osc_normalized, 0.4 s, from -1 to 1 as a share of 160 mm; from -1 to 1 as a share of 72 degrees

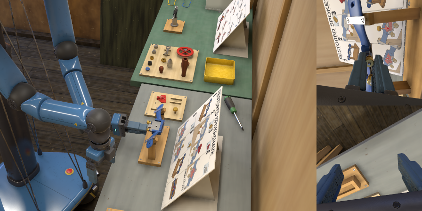R 613 -210 132, 0 0 -100, 0 100 0, 94. L 618 56 103, 95 32 0, -10 27 -96, 15. Base. Camera 1166 -887 1157, -35 68 -65, 87 49 4

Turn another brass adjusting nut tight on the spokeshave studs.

[0.000, 0.000, 0.000, 0.000, 0.000, 0.000, -1.00, -0.004, -0.004, 0.000, 0.003, -0.003, 0.000, 0.36, 0.000, 0.000, 0.000]
